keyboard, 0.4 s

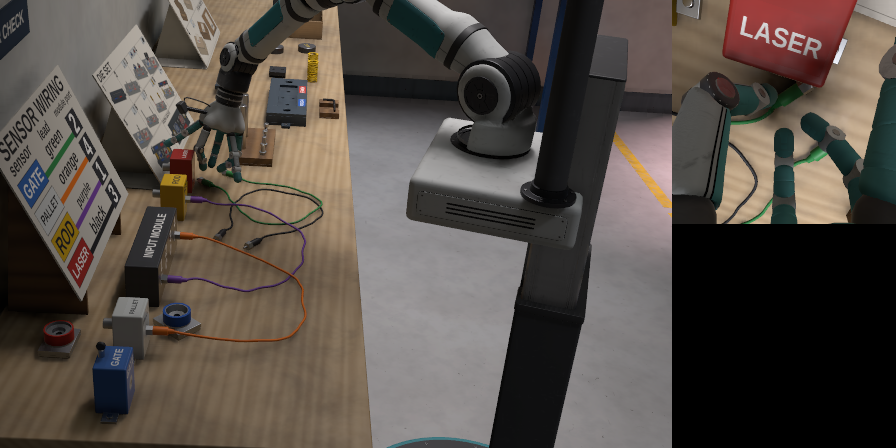R -231 847 1903, -23 96 -15, 57 26 78, 30, tips 0 -23 146, 109 -35 133, 13 19 146, -14 19 146, -113 -37 129. Base. Camera 902, 3 46 89, 100 -7 0

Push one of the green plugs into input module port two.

> a4 f31 w3 k1 x1
